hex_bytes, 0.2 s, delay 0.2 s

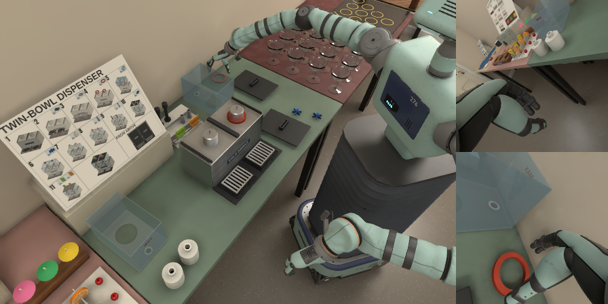R -35 959 1256, 1 100 -1, -99 1 13, 80, tips 13 -6 105, 20 86 105, 5 86 105. L 193 884 300, 0 100 -1, 94 0 34, 15, tips 13 -25 105, 18 -53 105, 4 -53 105. Base. Camera 1807, 1 78 62, 100 -1 0

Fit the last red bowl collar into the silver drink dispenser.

802801805800800800028800800800800800800800800800800800800800800800D01800800800800800800800800800800800800
